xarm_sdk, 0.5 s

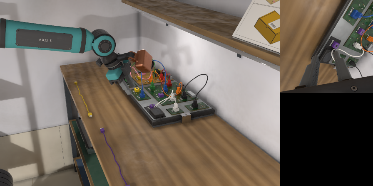R 585 -195 145, 46 -14 -88, 84 39 38, 30. Base. Camera -136 -1010 616, 63 66 -41, 72 -69 -1
arm.set_servo_cartesian([584.6, -195.1, 144.9, 156.8, 17.1, 107.5])
arm.set_gripper_position(230)
base.move(0.0, 0.0, 0.0)

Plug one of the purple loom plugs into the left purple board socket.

arm.set_servo_cartesian([486.4, -209.0, 102.5, 167.1, -12.4, 79.1])
base.move(-0.1, 0.1, 0.0)
